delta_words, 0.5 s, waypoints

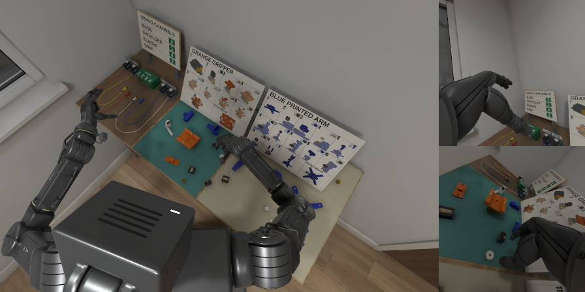R -20 953 445, -4 100 1, -54 -3 84, 25, tips 13 14 105, 13 65 105, 6 37 63, -8 34 56, -18 33 50. L -423 662 493, 35 54 76, 39 66 -65, 81, tips 13 11 103, 20 -89 104, 5 -89 106, -9 -34 55, -18 -33 50. Base. Camera 1049, -3 90 43, 100 4 0

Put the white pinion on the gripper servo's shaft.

R left 6 down 85 near 1 tipnear 1 ccw 1 tipright 2 open 1t500500500i500500500m500500500r500500500l500500500 L right 1 up 1 near 1t500499501i500500500m500500500r500500500l500500500 B500500500
